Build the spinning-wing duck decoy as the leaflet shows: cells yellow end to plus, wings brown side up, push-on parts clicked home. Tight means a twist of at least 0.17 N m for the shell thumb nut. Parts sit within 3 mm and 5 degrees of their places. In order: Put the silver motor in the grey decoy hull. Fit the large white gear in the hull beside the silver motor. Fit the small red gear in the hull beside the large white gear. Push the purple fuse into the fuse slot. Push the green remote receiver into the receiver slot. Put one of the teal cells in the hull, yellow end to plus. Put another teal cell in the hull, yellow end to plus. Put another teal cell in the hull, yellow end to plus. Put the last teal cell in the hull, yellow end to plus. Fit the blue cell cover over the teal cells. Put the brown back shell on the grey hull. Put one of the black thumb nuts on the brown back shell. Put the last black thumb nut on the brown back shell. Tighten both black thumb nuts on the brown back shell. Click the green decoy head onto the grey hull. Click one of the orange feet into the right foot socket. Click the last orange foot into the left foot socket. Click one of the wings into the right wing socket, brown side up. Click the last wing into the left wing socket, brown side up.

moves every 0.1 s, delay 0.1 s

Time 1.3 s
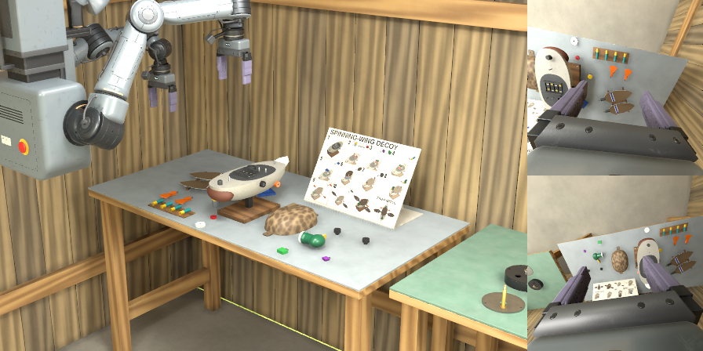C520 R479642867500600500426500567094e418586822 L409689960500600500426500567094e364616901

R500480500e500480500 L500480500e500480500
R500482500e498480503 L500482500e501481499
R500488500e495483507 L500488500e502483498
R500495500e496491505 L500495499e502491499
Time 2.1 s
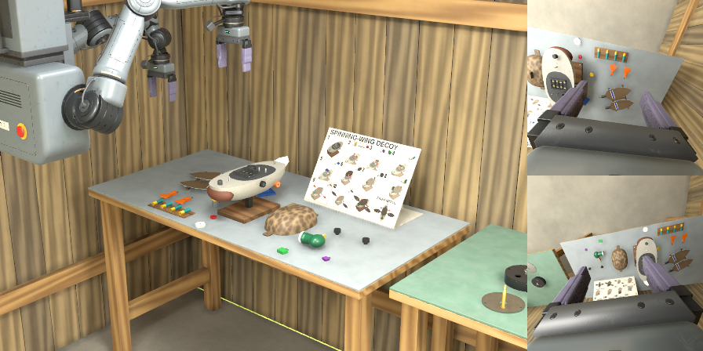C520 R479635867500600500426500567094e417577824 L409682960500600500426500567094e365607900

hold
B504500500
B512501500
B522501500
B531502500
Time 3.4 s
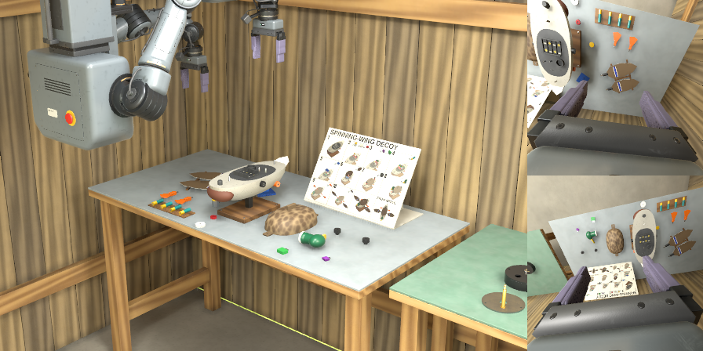C520 R508635903500600500426500567094e446577860 L439682997500600500426500567094e394607937

B567504500
B564504500
B560504500
B555503500
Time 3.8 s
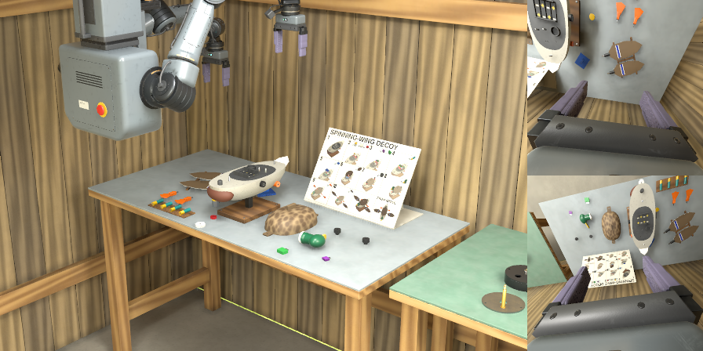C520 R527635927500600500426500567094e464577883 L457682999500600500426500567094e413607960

B550503500
B543503500
B535502501
B526501501
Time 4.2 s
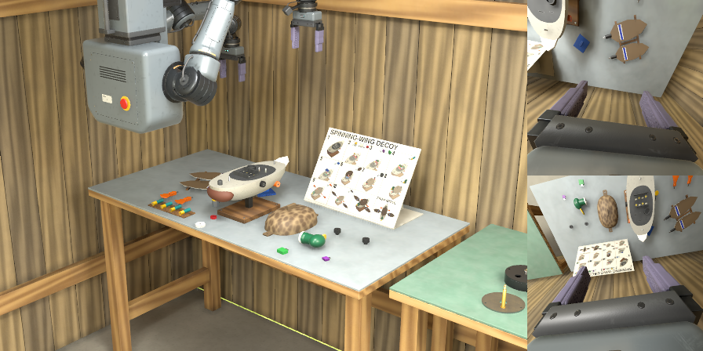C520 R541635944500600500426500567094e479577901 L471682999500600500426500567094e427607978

B517501500
B508501499
hold
hold
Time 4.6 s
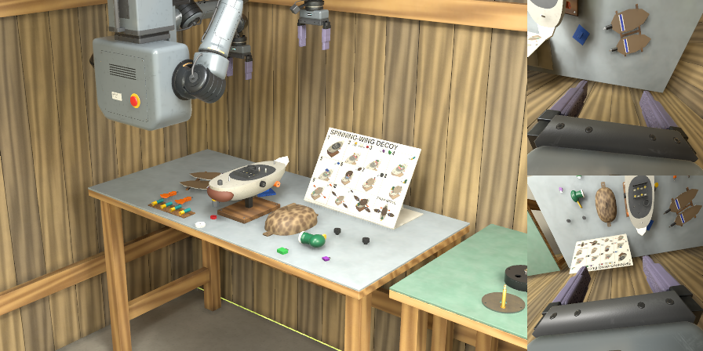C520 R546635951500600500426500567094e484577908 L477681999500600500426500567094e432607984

hold
hold
L498506512504502499500e502500498
L496512526507505497500e503502497
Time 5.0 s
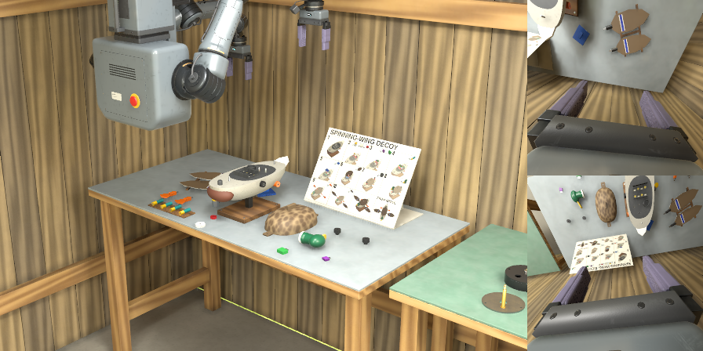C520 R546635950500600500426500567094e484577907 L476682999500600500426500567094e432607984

L493517539511507496500e503503498
L491519549515509496500e503504498
L489519553517510496500e504508501
L488517555518510497500e504511504
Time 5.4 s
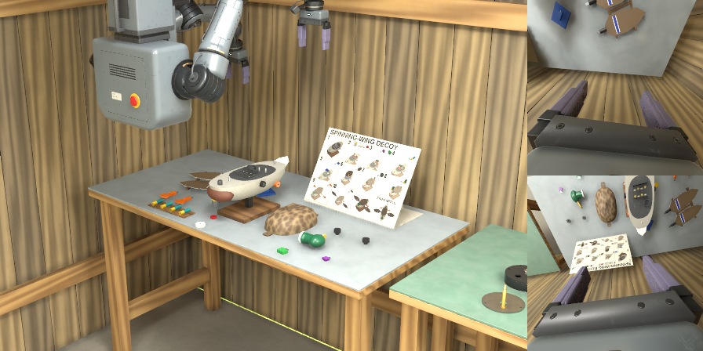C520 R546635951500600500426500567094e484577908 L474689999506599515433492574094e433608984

L487515555519511497500
L486513555519511497500
L484510555520510498500
L482507555522510499500
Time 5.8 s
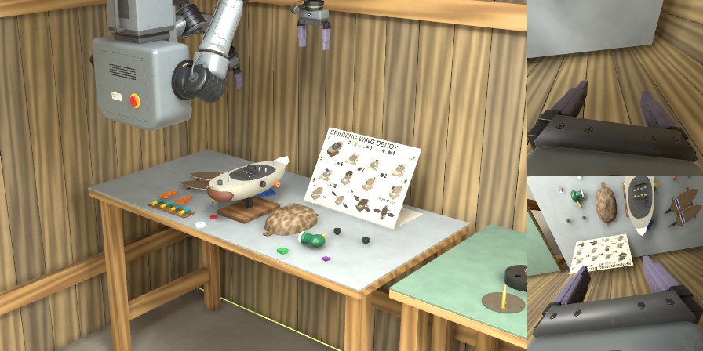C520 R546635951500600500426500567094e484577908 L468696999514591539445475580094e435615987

L480504554523511500500
L477501554524510500500e504532510
L473497553525510501500e505542508
L470494549527510502500e504545508
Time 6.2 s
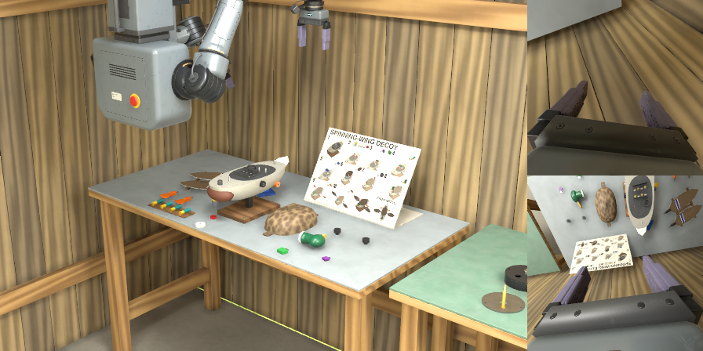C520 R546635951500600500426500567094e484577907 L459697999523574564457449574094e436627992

L467490545528509502500e500543508
L462487541529508503500e497545509
L458483535530506504500e494552507
L458482527530506507500e489555509
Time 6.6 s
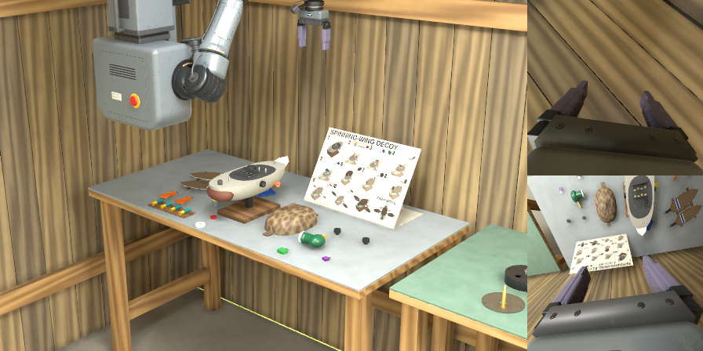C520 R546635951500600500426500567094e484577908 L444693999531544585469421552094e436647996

L474489514524508519500e488557502
L491496504518509531500e486560495
L501500500515509536500e481561493
L501501500514509537500e472559497
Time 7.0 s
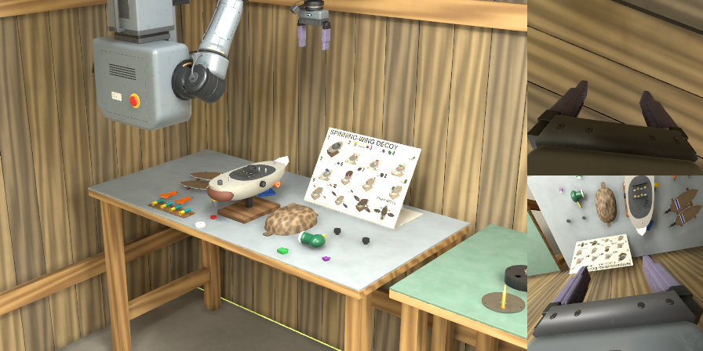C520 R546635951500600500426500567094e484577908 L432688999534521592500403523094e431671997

L501501500514509537500e463556500
L501500499514509537500e456550504
L500501499514508537500e448544508
L500500500514508537500e441536513
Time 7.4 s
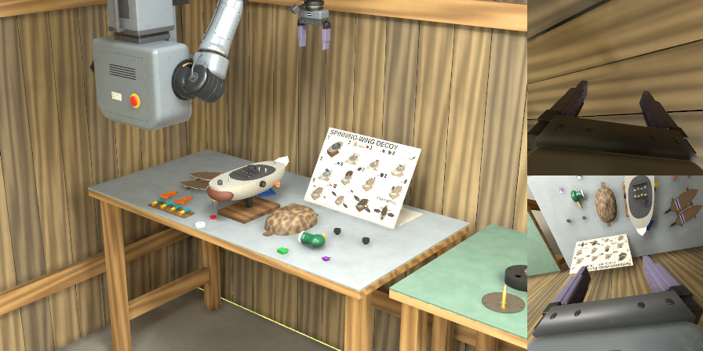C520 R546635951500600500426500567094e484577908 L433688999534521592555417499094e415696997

L501500500514509537500e436526518
L501500500514510537500e433515521
L501499500514510537500e432503524
L501499500514509537500e433491527
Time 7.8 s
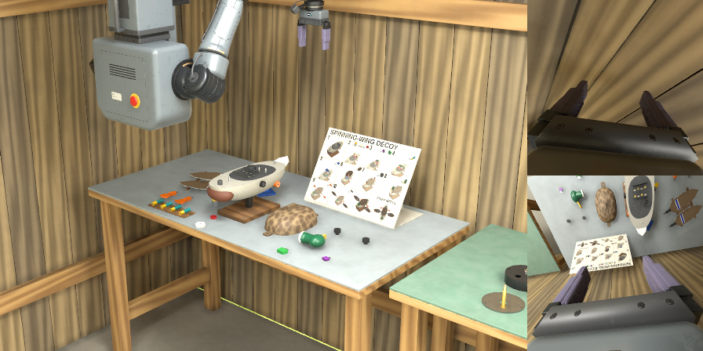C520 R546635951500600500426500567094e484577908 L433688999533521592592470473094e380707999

L500499500514509536500e437479528
L500499500514509536500e443469528
L500499500514509537500e452461527
L500499500513509537500e461457525
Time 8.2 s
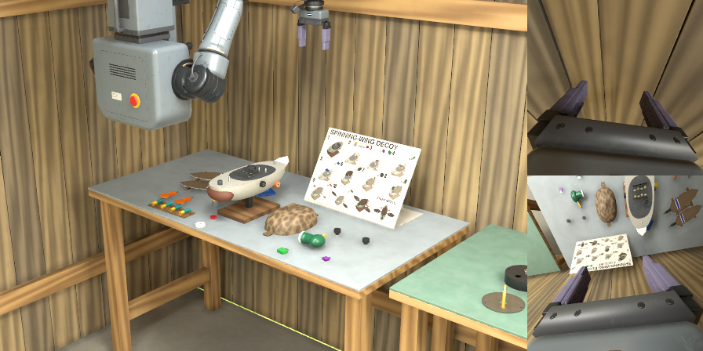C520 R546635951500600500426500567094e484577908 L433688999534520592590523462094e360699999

L501499500513509537500e470455521
L500499500513509537500e478455518
L500500500513509537500e485457515
L500501500513508536500e491461512
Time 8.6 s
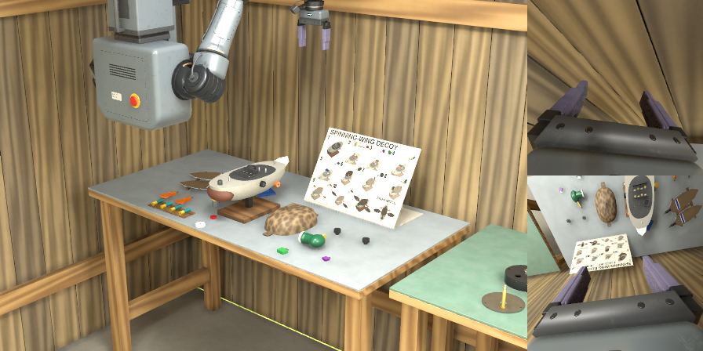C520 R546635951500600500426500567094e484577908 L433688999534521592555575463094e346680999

L501501500511507530500e495465509
L501501500509506524500e498465508
L501501500507505522500e501464507
L501501499507505522500
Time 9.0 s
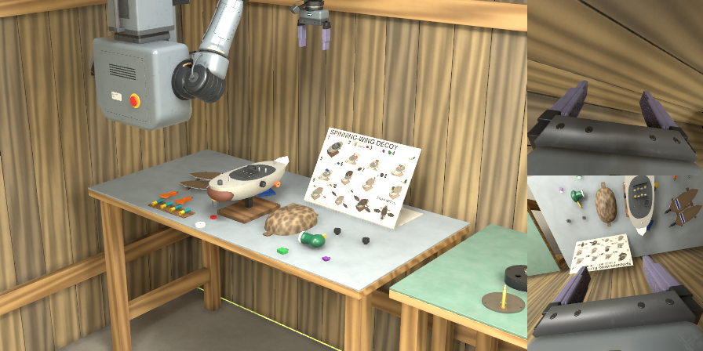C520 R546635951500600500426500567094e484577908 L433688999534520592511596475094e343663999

L500501499508505522500e509462507
Re501500500 L500502499508505522500e512459505
L499500501506504520500e513466503
L499502501503502511500
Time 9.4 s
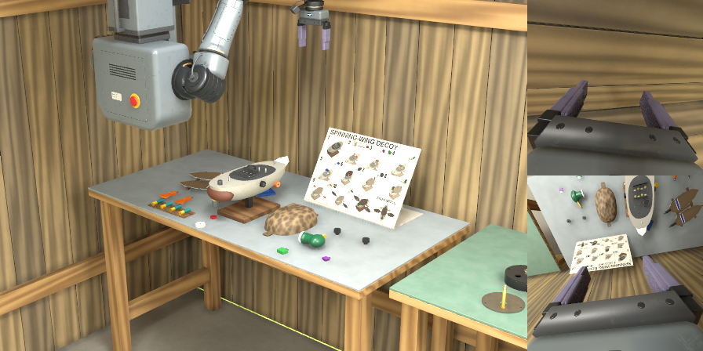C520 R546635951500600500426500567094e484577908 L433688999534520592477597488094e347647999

L499502500501501503500
hold
hold
hold
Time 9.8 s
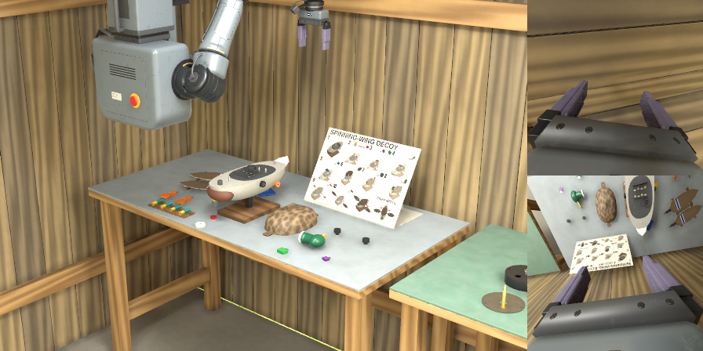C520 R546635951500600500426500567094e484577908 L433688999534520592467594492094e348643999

R510509502501498497500e494503508
R521519505503496494500e490509519
R531527507504495491500e491516528 Le502496500
R541532509505494488500e493521533 L500499500
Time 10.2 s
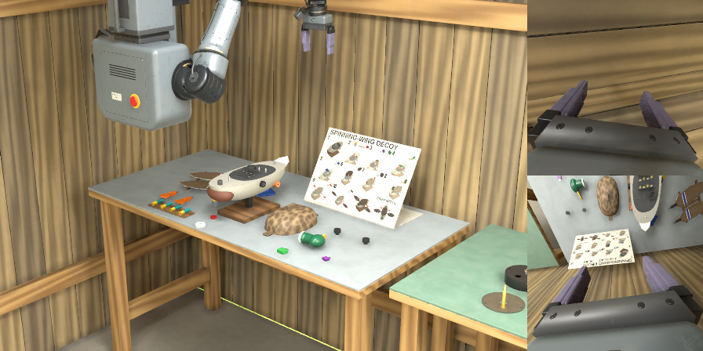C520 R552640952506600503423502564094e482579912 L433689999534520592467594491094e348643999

R545533509505493486500e497523531
R546533509505492485500e500524527
R546533509505492484500e503525523
R546532508505492484500e506525520
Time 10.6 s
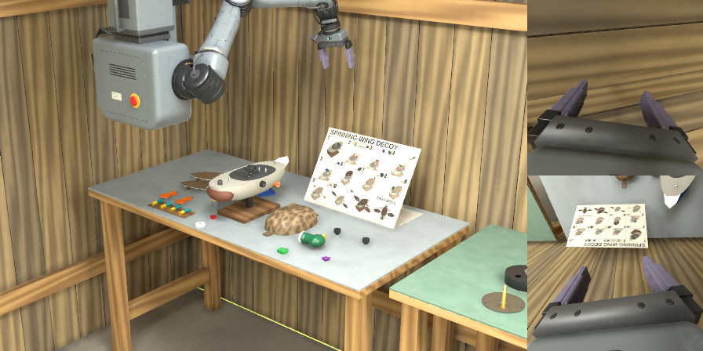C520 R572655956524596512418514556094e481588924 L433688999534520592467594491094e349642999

R547531507504492483500e509526518
R548529506504492482500e510532520
R549529505504492480500e511546525
R550528505503492479500e512556526
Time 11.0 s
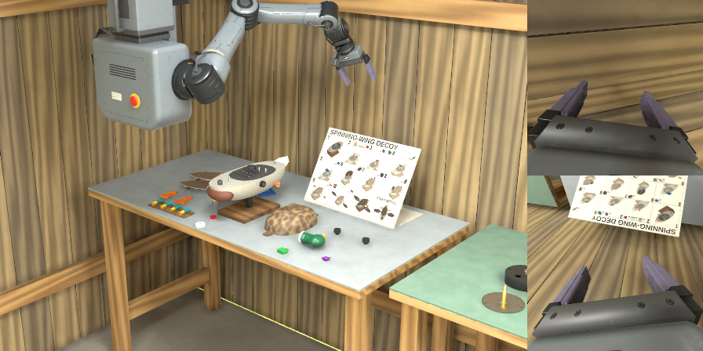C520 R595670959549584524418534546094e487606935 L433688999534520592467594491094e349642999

R549527504503491477500e512559522
R550525502503491475500e511557516
R551524497502491472500e510560511
R550521493502492469500e509565507
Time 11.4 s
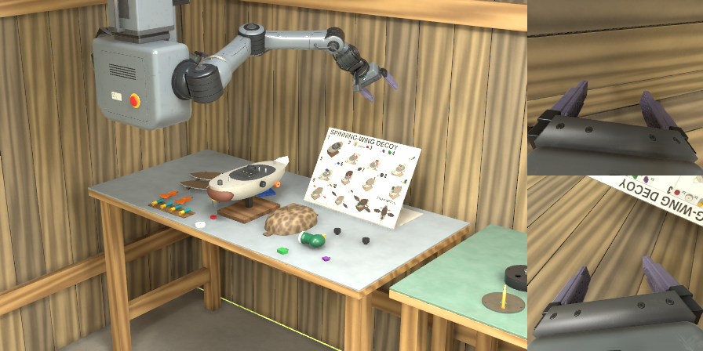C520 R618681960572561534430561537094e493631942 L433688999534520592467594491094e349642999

R542519488501493469500e506567503
R533515485500494469500e504567497
R525511485495494470500e505565491
R512507491482492475500e500562488
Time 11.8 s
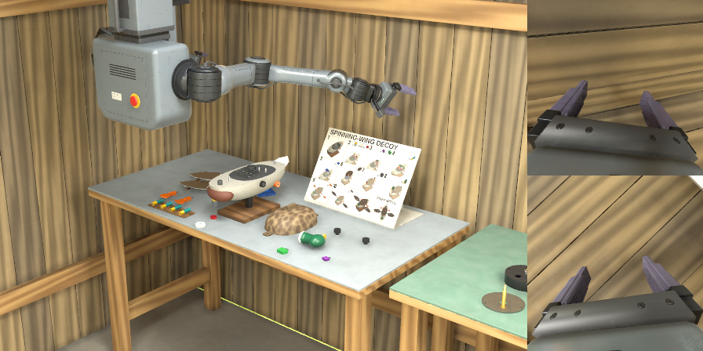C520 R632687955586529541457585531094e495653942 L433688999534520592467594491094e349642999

R504502497470491480500e496563483
R500500501466491482500e497562477
R500501500465491482500e501558469
R500500500464491482500e506554461
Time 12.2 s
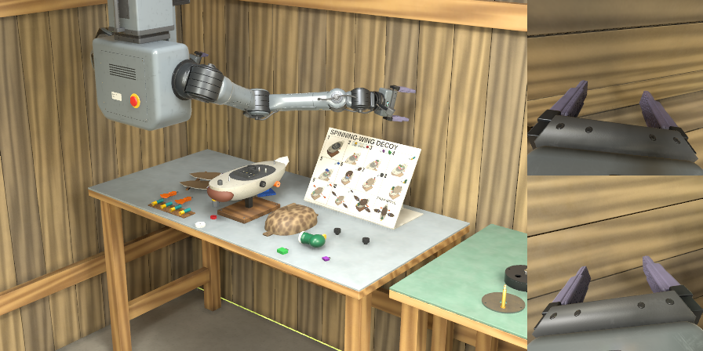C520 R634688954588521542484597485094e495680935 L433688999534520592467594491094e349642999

R500500500465491482500e511548454
R500500500465491482500e515541447
R500500500465491482500e521533441
R500500501465491483500e525523437
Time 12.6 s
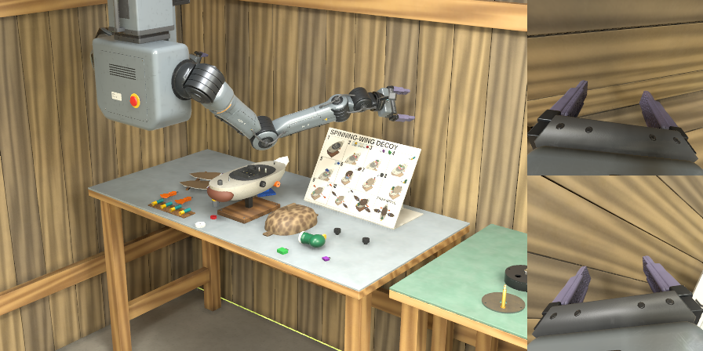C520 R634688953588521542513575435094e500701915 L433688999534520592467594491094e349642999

R499500501465491483500e529511434
R500499501465491482500e532499434
R500499501465491483500e533487438
R500499500464491483500e534476443
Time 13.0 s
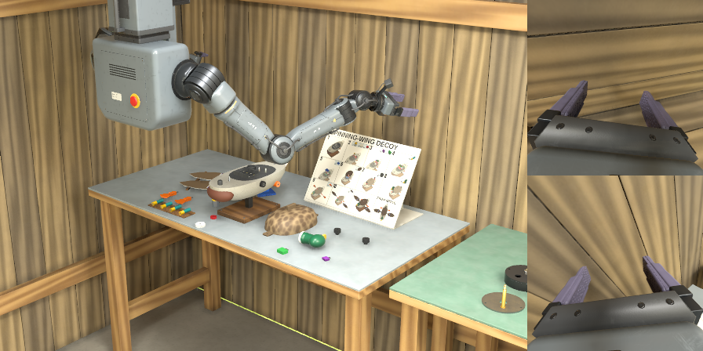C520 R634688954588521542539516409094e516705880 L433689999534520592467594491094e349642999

R500499500464491483500e533466449
R500500500465491483500e528462459
R500499501465490483500e525459468
R499500502465490483500e522458475
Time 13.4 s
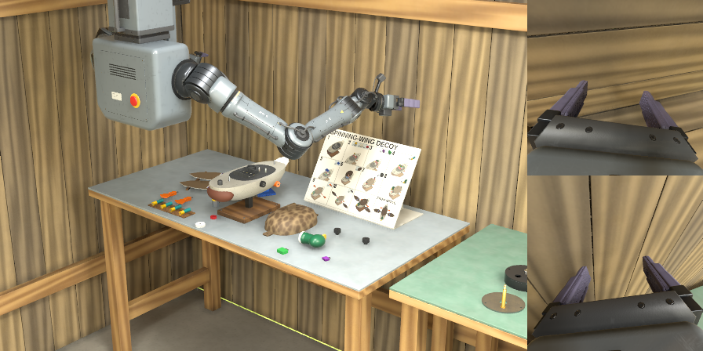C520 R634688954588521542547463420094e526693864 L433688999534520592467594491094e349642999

R500499500465491483500e519457482
R500500500464491483500e516458488
R500500500465492484500e513461493
R500501500468493485500e509467496
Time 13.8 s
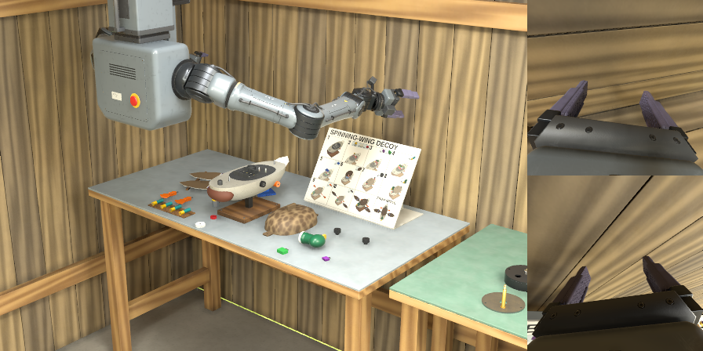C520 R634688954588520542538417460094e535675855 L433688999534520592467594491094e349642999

R499501501471493486500e507470499
R499502501474493488500
R499501501477494490500
R500501500479495491500
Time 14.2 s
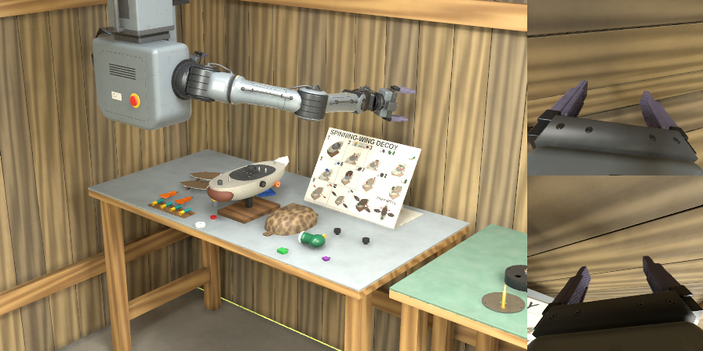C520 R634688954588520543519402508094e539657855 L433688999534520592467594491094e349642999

R501500499482496492500
R501501499490498496500
hold
hold
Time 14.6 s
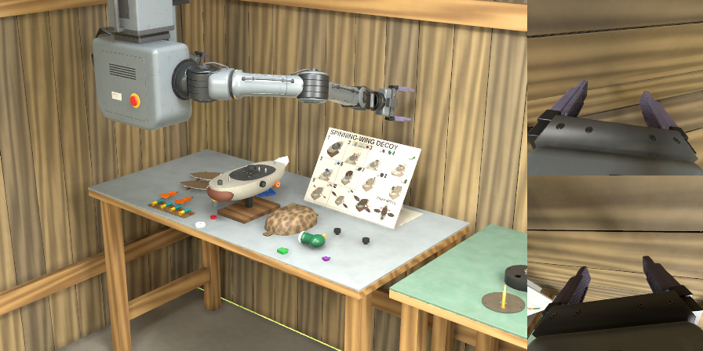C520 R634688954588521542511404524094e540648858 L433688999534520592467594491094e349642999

hold
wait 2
R499500500
hold
hold
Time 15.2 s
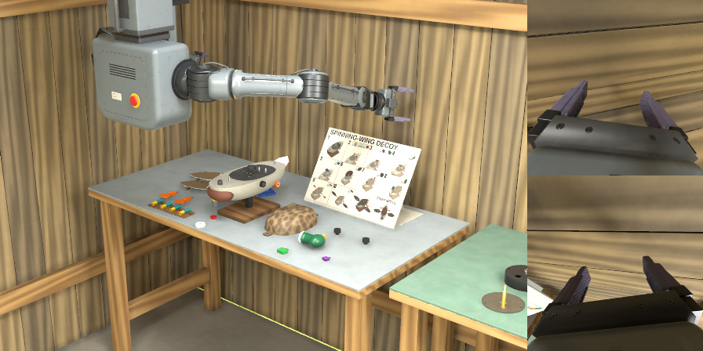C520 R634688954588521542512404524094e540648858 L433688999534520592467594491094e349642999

R489503497499500502500 L502504488
R477508494497500506500 L503509474498500501500
R467517490494500513500e498484487 L504517461494501502500
R460524489490500520500 L507521453490502502500
